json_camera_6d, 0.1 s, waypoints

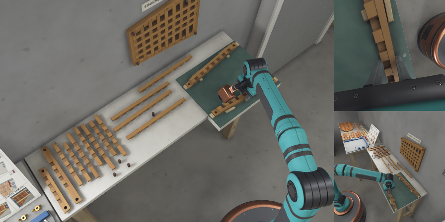R 371 -74 1601, 1 46 89, 51 76 -40, 29. Camera 1419, -1 -46 -89
{"arm": {"position": [0.371, -0.074, 1.601], "rotation": [0.857, -0.463, 0.226, 0.515, 0.758, -0.400], "gripper": 0.029}}

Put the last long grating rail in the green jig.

{"arm": {"position": [0.371, -0.073, 1.602], "rotation": [0.858, -0.458, 0.232, 0.514, 0.759, -0.400], "gripper": 0.040}}
